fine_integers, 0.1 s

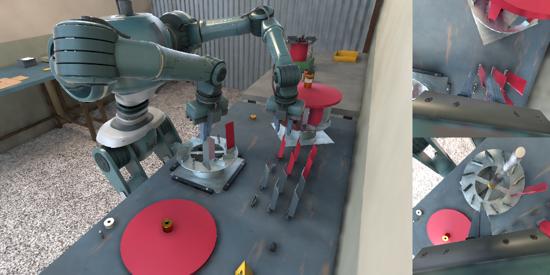R 322 -69 183, -19 6 -98, 43 90 -2, 0. L 497 162 124, -2 21 -98, 100 -1 -2, 28. Base. Camera 663 -596 561, -46 72 -52, 86 51 -6
32210,-6858,18317,-6475,-28672,-313,0,49665,16181,12447,-21158,-20934,-2007,2825,0,0,0

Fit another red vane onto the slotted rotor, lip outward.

32210,-6859,17616,-6463,-28678,-317,0,49665,16180,10747,-21158,-20931,-2011,2825,-16,7,0
